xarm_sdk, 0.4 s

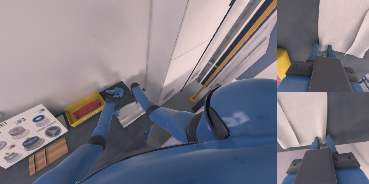R 581 -205 13, -3 -1 -100, 97 26 -3, 28. L 524 18 13, -3 -1 -100, -97 -25 3, 32. Base. Camera 95 -27 888, 54 -22 -81, -38 -92 0
right.set_servo_cartesian([581.3, -205.0, 13.0, -178.2, 0.3, 105.0])
right.set_gripper_position(250)
left.set_servo_cartesian([524.4, 18.2, 13.0, 178.4, -0.2, -75.3])
left.set_gripper_position(292)
base.move(0.0, 0.0, 0.0)

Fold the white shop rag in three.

right.set_servo_cartesian([575.2, -207.1, 8.8, -178.2, 0.0, 105.0])
right.set_gripper_position(107)
left.set_servo_cartesian([517.0, 16.3, 7.8, 178.4, -0.1, -75.2])
left.set_gripper_position(147)
base.move(0.0, -0.1, 0.0)
